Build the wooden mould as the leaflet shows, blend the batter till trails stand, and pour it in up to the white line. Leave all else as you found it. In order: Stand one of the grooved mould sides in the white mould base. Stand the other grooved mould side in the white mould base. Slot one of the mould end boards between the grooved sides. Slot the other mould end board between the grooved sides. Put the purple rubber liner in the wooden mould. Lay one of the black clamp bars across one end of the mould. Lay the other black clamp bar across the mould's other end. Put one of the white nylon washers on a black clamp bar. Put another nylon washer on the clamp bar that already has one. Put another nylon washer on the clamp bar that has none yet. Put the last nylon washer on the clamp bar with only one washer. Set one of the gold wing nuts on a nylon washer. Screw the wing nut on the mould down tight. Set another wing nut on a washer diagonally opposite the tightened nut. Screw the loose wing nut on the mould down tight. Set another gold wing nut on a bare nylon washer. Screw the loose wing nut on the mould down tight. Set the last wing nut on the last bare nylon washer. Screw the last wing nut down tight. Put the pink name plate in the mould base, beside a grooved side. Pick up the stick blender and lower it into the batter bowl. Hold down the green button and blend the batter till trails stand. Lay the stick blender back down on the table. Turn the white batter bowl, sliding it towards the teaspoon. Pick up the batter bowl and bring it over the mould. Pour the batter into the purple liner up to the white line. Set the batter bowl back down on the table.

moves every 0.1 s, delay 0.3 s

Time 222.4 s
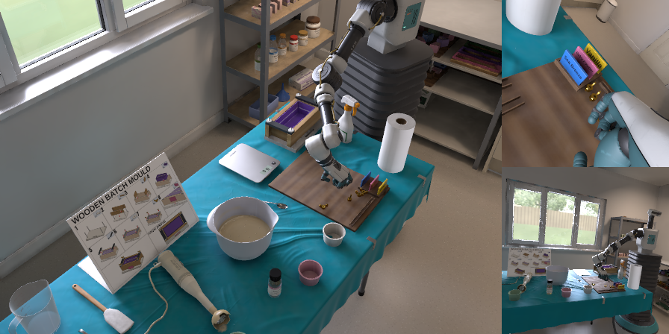C542 R582848609493599509596509473027t516518607i516576608m506544574r490541566l479539559e577770681

hold
hold
R505498501500502499500
R512499498500504499500
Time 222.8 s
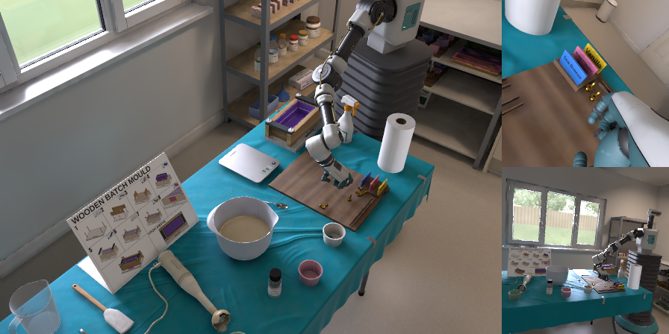C542 R583848608493599509596509473027t516518607i516576608m506544574r490541566l479539559e577771681

R523500495500508498500
R531500493500512497500
R539501494500515496500
R543501496500516495500
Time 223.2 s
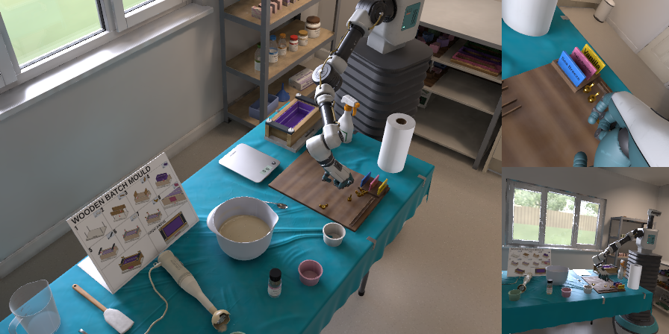C542 R585848608494599509595508471027t516518607i516576608m506544574r490541566l479539559e577771681

R543502498500516495500
R538502500500514496500
R529502502500511497500
R519500502500507498500
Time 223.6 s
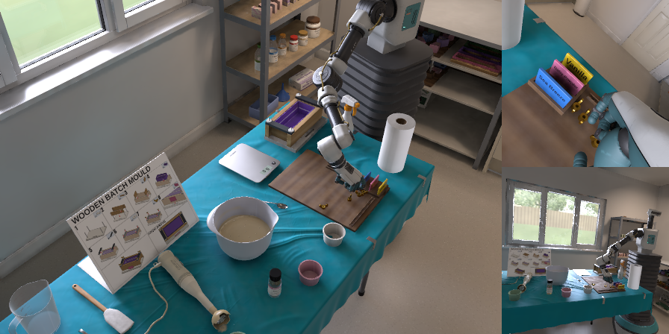C542 R599849605501599510589504454027t516518607i516576608m506544574r490541566l479539559e578775685

R509499502
hold
R501499501499500500500
hold
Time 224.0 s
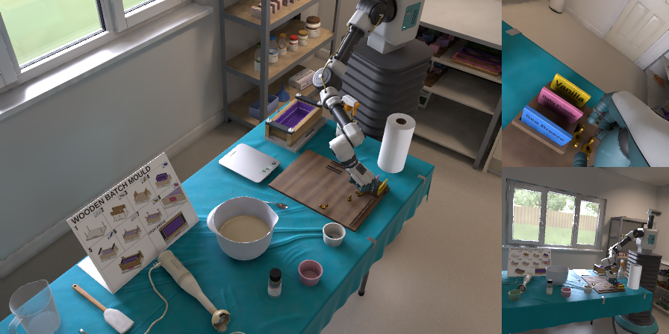C542 R611850605507599510581501441027t516518607i516576608m506544574r490541566l479539559e579780689

hold
hold
hold
hold
